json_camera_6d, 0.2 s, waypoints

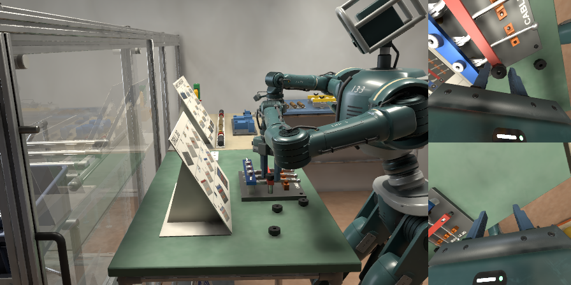R 249 -48 1656, 4 97 25, 44 -24 87, 56. L 181 105 1288, 3 97 24, 70 15 -70, 39. Base. Camera 493, -4 -97 -24
{"right": {"position": [0.249, -0.048, 1.656], "rotation": [-0.898, -0.077, 0.433, 0.438, -0.236, 0.867], "gripper": 0.056}, "left": {"position": [0.181, 0.105, 1.288], "rotation": [0.715, -0.186, 0.674, 0.698, 0.148, -0.700], "gripper": 0.039}, "base": [0.000, 0.000, 0.000]}

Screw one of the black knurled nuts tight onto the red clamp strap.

{"right": {"position": [0.249, -0.048, 1.656], "rotation": [-0.899, -0.077, 0.431, 0.436, -0.236, 0.868], "gripper": 0.056}, "left": {"position": [0.181, 0.105, 1.288], "rotation": [0.714, -0.187, 0.675, 0.700, 0.148, -0.699], "gripper": 0.000}, "base": [0.000, 0.000, 0.000]}
